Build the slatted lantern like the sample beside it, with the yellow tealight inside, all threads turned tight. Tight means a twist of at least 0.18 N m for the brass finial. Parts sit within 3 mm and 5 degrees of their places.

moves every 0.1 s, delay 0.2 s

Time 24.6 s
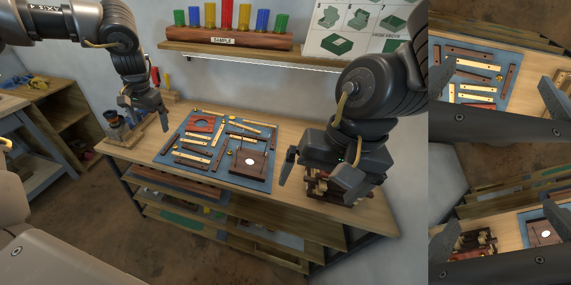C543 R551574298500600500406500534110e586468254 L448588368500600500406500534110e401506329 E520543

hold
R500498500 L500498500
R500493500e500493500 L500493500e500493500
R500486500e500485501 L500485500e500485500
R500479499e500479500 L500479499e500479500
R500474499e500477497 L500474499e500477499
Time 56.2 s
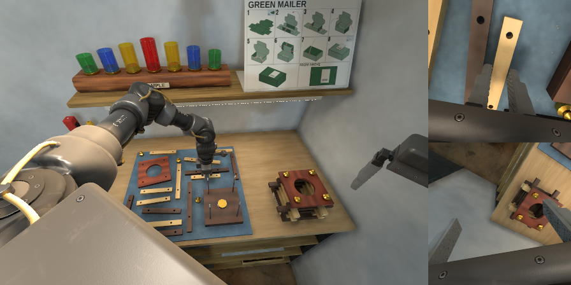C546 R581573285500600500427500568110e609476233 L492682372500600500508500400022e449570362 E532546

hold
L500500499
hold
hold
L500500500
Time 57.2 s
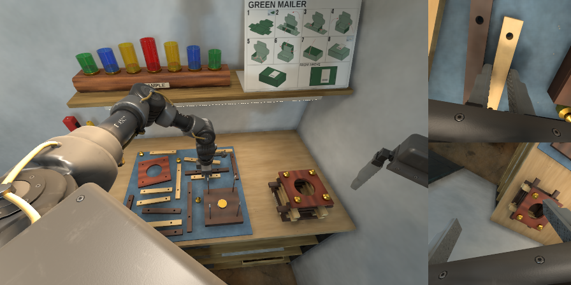C546 R581573285500600500427500568110e609476233 L492683372500600500508500400022e449571361 E532546

hold
hold
hold
L500491500
L501480498
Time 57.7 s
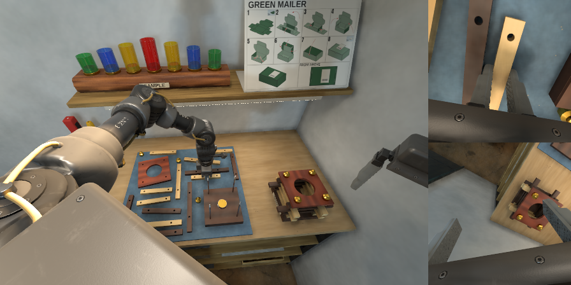C546 R581573285500600500427500568110e609476233 L492684372500600500508500400019e449572361 E532546

L505467493
L510458487
L514454482
L516455479
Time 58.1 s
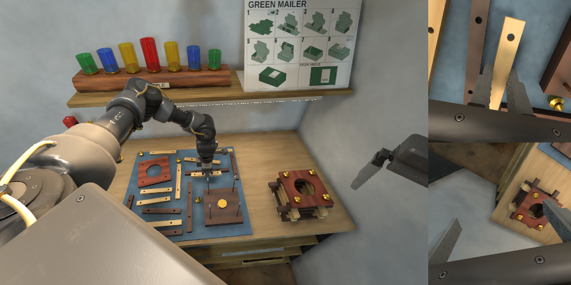C546 R581573285500600500427500568110e609476233 L494674370500600500508500400019e447567362 E532546

L518456477
L520457476
L522461473
Re499500500 L523467471500499500500e522478499
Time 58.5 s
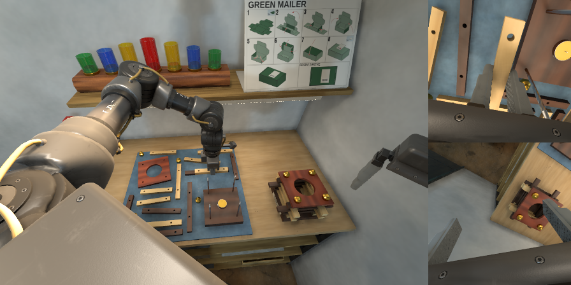C546 R581573285500600500427500568110e609476233 L501655361500600500508500400019e448556364 E532546

L520480474
L515491481
L508498490
hold
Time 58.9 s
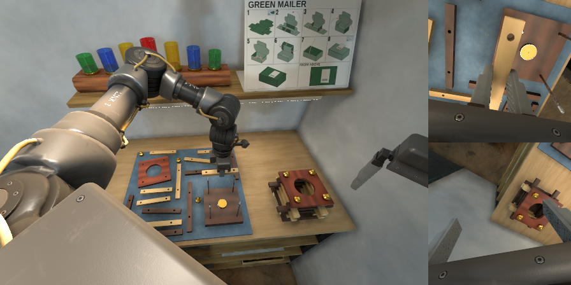C546 R581573285500600500427500568110e609476233 L508644351500600501509501400019e456547364 E532546

hold
hold
hold
L500501499
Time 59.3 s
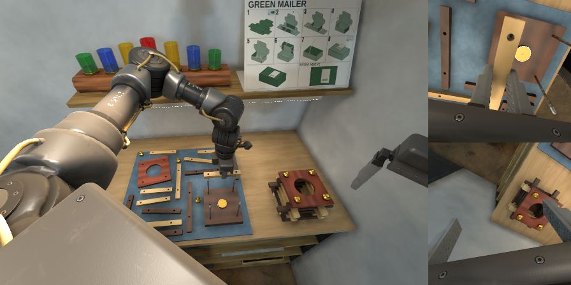C546 R581573285500600500427500568110e609476233 L511644349500600500509500400019e459547363 E532546

L499502498
L498504497
L498505498
L499505500
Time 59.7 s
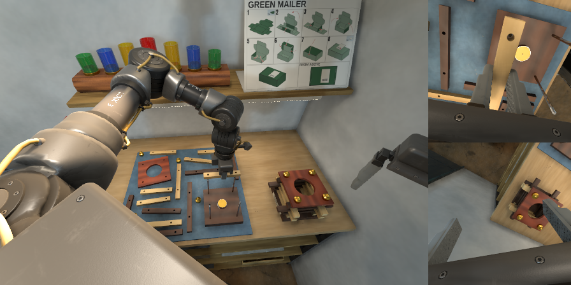C546 R581573285500600500427500568110e609476233 L510644348500600500509500400019e458548363 E532546

L500505500
L500505499
L500505499
L500505500
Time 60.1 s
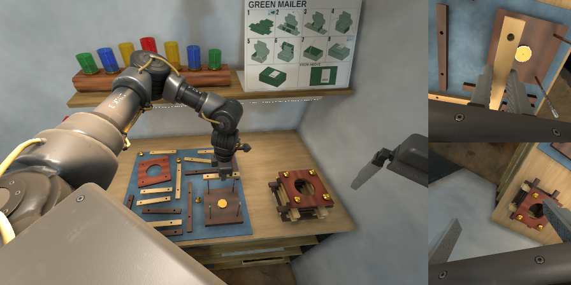C546 R581573285500600500427500568110e609476233 L510647348500600500509500400019e458549363 E532546

L500505500
L500505500
L500505500
L500505500
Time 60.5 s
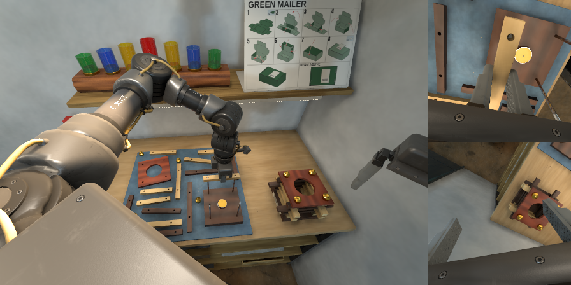C546 R581573285500600500427500568110e609476233 L510649348500600500509500400019e459551363 E532546

hold
hold
hold
L500508500
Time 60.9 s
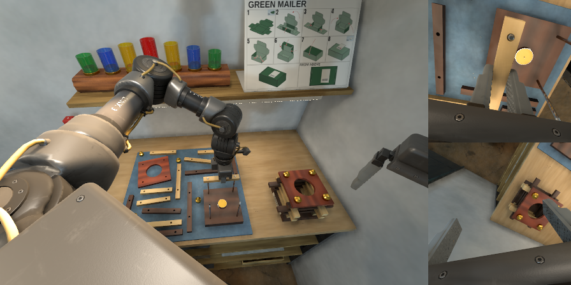C546 R581573285500600500427500568110e609476233 L510651348500600500509500400019e459553363 E532546

L500519500
L500533500
L500544500
L500548500
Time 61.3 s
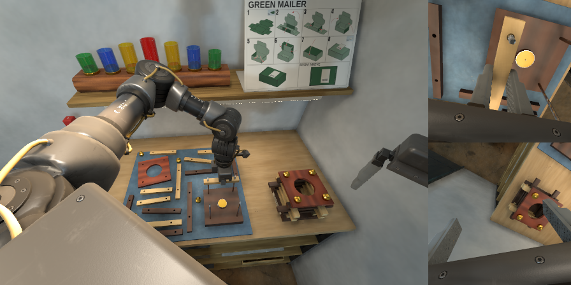C546 R581573285500600500427500568110e609476233 L510656348500600500509500400019e459555363 E532546

L500544500
L500531500
L499518499500500500510e505510497
L500507499500501500509
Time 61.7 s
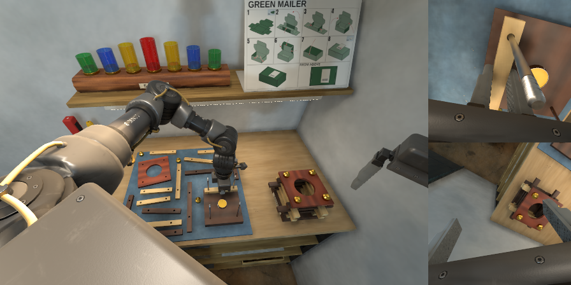C546 R581573285500600500427500568110e609476233 L510675348500600500509500400019e462569361 E532546

hold
hold
L499500501
hold
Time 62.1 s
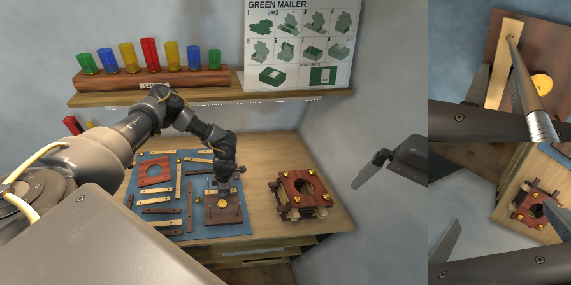C546 R581573285500600500427500568110e609476233 L510678348500600500508500400028e463571360 E532546

hold
hold
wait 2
L500490500
L500478500
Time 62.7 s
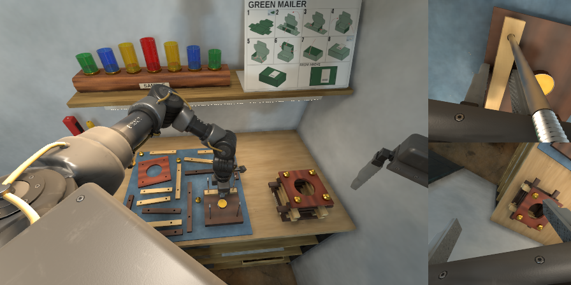C546 R581573285500600500427500568110e609476233 L510678348500600500508500400028e463571360 E532546

L501462500
L498453499500500500503
L485458498500499500500
L469472496
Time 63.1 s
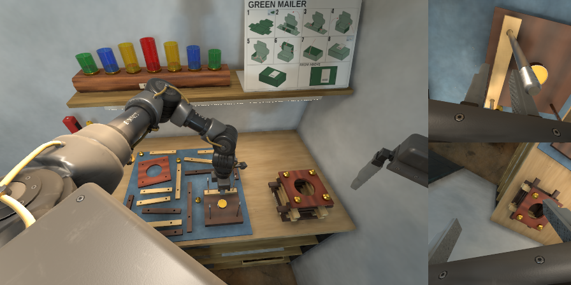C546 R581573285500600500427500568110e609476233 L510669348500600500508500400028e461565361 E532546

L455492495499498500500
L448507495
L446515495500498500500e453507496
L446516495500498501500e452506494
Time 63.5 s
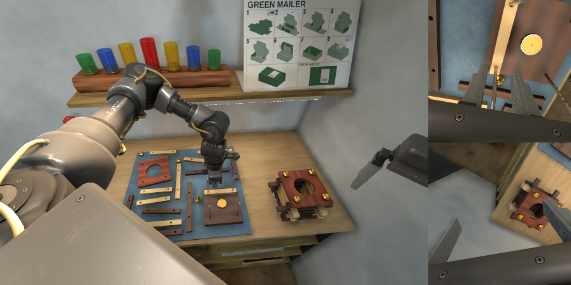C546 R581573285500600500427500568110e609476233 L498657347500600500510500400031e448557364 E532546

L447515494500498500500e450506490
L446514493500498500500e446507486
L446514493e447505483
L446515495500498500500e448505479
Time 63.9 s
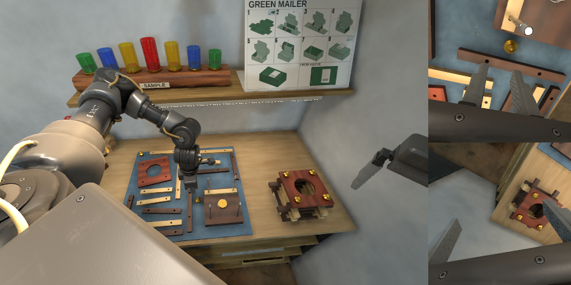C546 R581573285500600500427500568110e609476232 L476663345500600500512500401031e428560361 E532546

L447515495e448504476
L449514495500498500500e448507471
L459511495e459504475
L472507497e474500483
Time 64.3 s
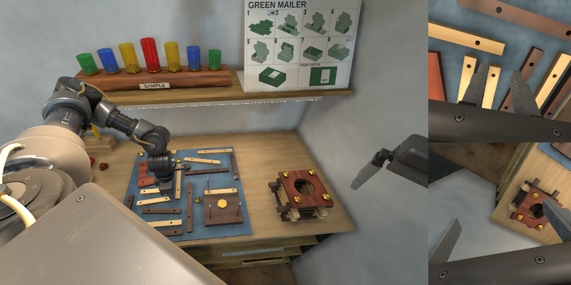C546 R581573285500600500427500568110e609476233 L453670342500600500515500401031e405562352 E532546

L486503499e488500491
L496501500
hold
hold
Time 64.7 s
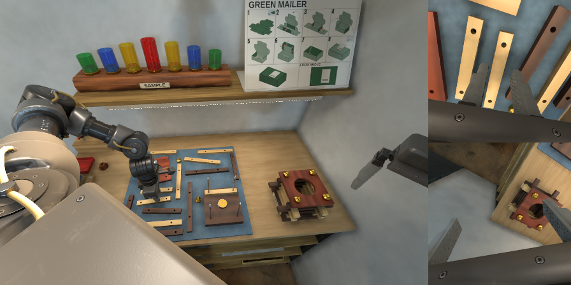C546 R581573285500600500427500568110e610476233 L441673341500600500516500401031e393563345 E532546

hold
L497503499
L493508498
L489514497
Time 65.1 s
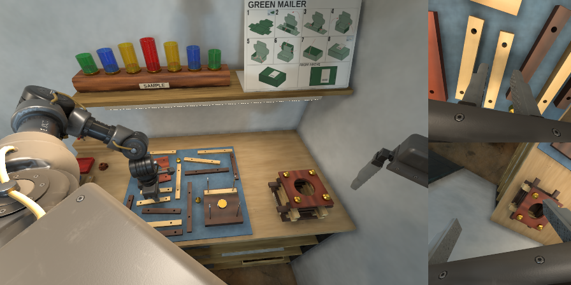C546 R581573285500600500427500568110e609476233 L440673341500600500516500401031e393563344 E532546

L487517498
L491517499
L496515499
L500512499
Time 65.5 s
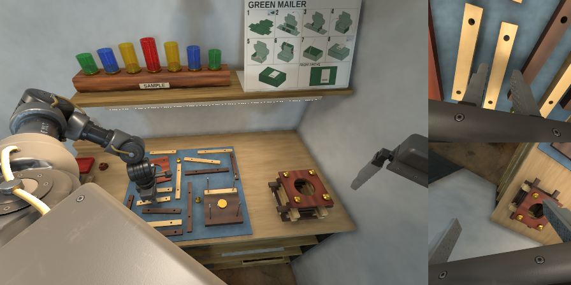C546 R581573285500600500427500568110e609476233 L436678340500600500516500401031e391565343 E532546

L500510500
hold
hold
L500500500
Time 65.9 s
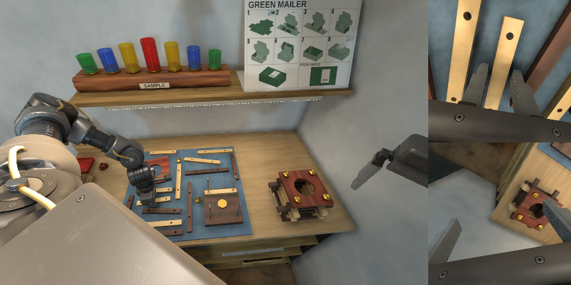C546 R581573285500600500427500568110e609476233 L435684340500600500516500401031e393568343 E532546

L500500500500500500480
hold
hold
hold
hold
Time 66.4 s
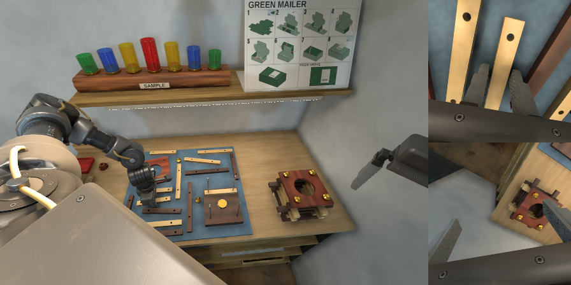C546 R581573285500600500427500568110e609476233 L435684340500600500516500401021e393569343 E532546

hold
L500500499
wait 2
L500500500
hold
L500498500
L501490500
L504480499
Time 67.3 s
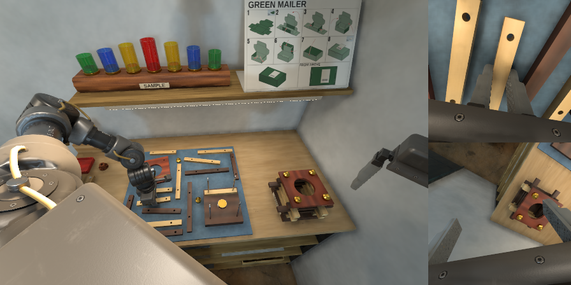C546 R581573285500600500427500568110e609476233 L435684340500600500516500401019e393569343 E532546

L518471495
L532466492
L543466490500501501500e531494523
L547469489499502501500e542493528
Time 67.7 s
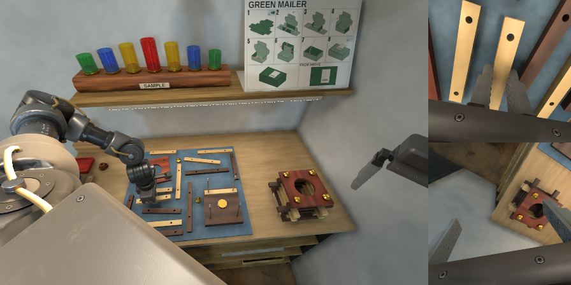C546 R581573285500600500427500568110e609476233 L437679339500600500516500401019e392566343 E532546

L549470489e550492529
L548471489500502500500e553490527
L548471488
L547472487500501500500
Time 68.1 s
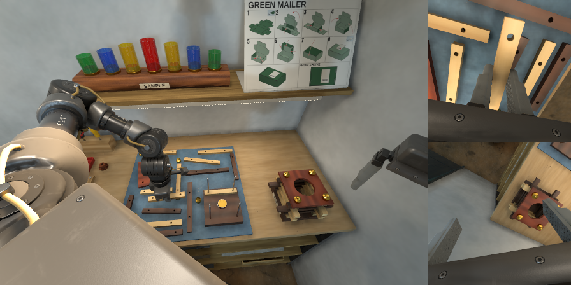C546 R581573285500600500427500568110e609476233 L457664335500600500514500401019e407563353 E532546

L548473487500501500500
L550476487500502500500
L552480487e567484506
L553485487499501500500e565483501
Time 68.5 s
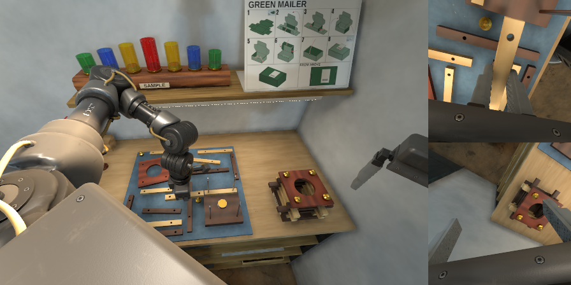C546 R581573285500600500427500568110e609476233 L477651330500600500512500401019e433557362 E532546

L555489487499501500500e568479496
L553493487500502500500e564481491
L542496489e546491491
L529499492
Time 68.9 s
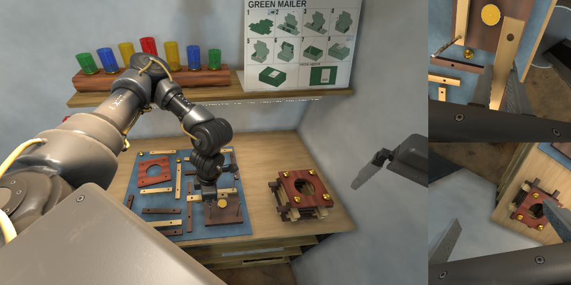C546 R581573285500600500427500568110e609476233 L500645324500600500510500401019e461550363 E532546

L514500497
L503500500
hold
hold
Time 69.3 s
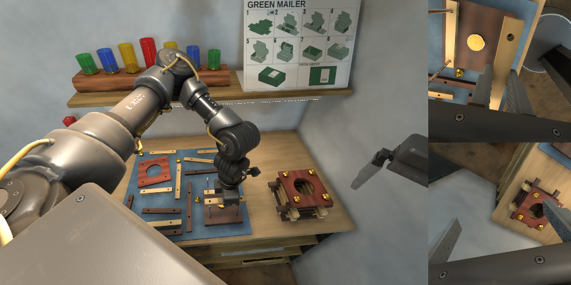C546 R581573285500600500427500568110e609476233 L512644321500600500509500400019e475547360 E532546

hold
L500501499
L499503498
L498504498
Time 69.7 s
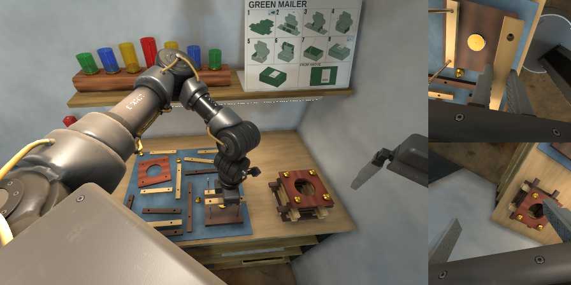C546 R581573285500600500427500568110e609476233 L513644321500600500509500400019e476547360 E532546

L498505499
L499505500
L500505500
L500505500
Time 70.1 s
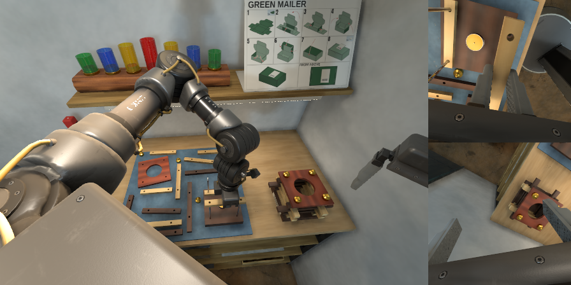C546 R581573285500600500427500568110e609476233 L512645320500600500509500400019e476549360 E532546

L500505500
L500505500
L500505500
L500505500
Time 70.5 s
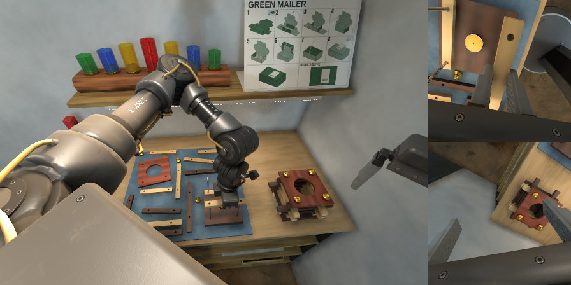C546 R581573285500600500427500568110e609476233 L512647321500600500509500400019e475551360 E532546

L500505500
L500504500
L500500500
hold
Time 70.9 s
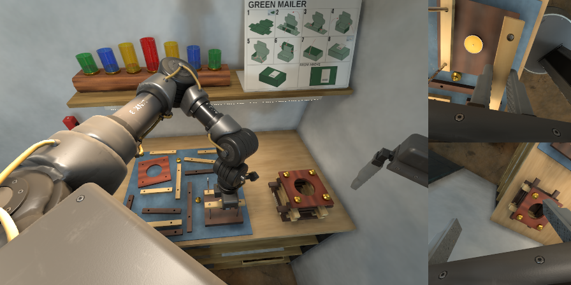C546 R581573285500600500427500568110e609476233 L512649321500600500509500400019e476553360 E532546

hold
hold
L500499499
hold
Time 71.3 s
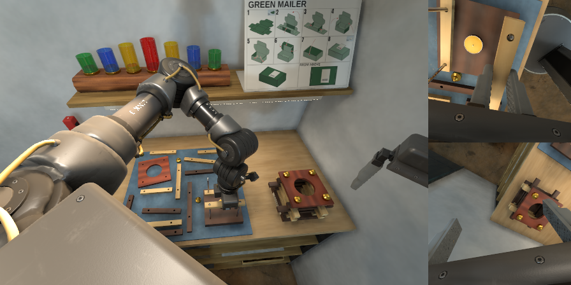C546 R581573285500600500427500568110e609476233 L512650321500600500509500400019e475553360 E532546

hold
L500499500
hold
L500500499
L500503499500501500500
